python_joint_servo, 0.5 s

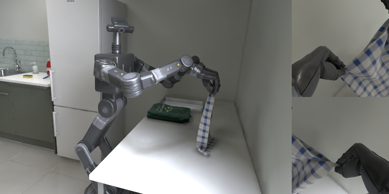R joints 83 40 -66 91 51 -59 37, 640 -160 1198, 36 9 -93, 90 24 37, 0, tips 15 35 126, 20 50 126, 4 50 126, -13 47 122, -28 49 110. L joints 62 19 -36 89 32 -73 21, 642 88 1176, 35 -12 -93, -88 30 -38, 0, tips 14 -36 126, 21 -50 125, 3 -51 126, -12 -47 121, -28 -49 109. Torso joints 391. Base. Camera 629 -1311 1450, -29 92 -26, 95 31 4
right.servo_j([1.440, 0.696, -1.158, 1.581, 0.884, -1.038, 0.653])
right.gripper.move(0.000)
right.move_thumb(0.015, 0.035, 0.126)
right.move_index(0.020, 0.050, 0.126)
right.move_middle(0.004, 0.050, 0.126)
right.move_ring(-0.013, 0.047, 0.122)
right.move_little(-0.028, 0.049, 0.110)
left.servo_j([1.089, 0.328, -0.630, 1.545, 0.561, -1.271, 0.362])
left.gripper.move(0.000)
left.move_thumb(0.014, -0.036, 0.126)
left.move_index(0.021, -0.050, 0.125)
left.move_middle(0.003, -0.051, 0.126)
left.move_ring(-0.012, -0.047, 0.121)
left.move_little(-0.028, -0.049, 0.109)
torso.move(0.391)
base.move(0.000, 0.000, 0.000)

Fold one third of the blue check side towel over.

right.servo_j([1.535, 0.611, -1.121, 1.452, 0.892, -1.058, 0.613])
right.move_thumb(0.017, 0.059, 0.117)
right.move_index(0.020, 0.039, 0.121)
right.move_middle(0.004, 0.043, 0.122)
left.servo_j([1.219, 0.299, -0.597, 1.424, 0.611, -1.257, 0.292])
left.move_thumb(0.017, -0.060, 0.117)
left.move_index(0.020, -0.038, 0.121)
left.move_middle(0.004, -0.045, 0.123)
left.move_little(-0.028, -0.050, 0.109)
